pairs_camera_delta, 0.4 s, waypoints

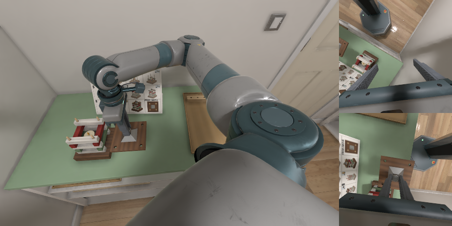R -167 65 552, 1 64 77, 8 77 -63, 25. L -566 103 230, 0 64 77, -70 55 -46, 128. Base. Head -46 50. Camera 1485, 0 -64 -77

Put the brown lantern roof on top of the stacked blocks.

R: position x=-164 y=+57 z=-55 grip=-24 | L: position x=-1 y=+1 z=+0 rotation rx=+0.1 ry=+0.0 rz=+0.0 | base forward=+0 left=+0 turn_left=+0.0 | head pan=+0.1 tilt=+0.0
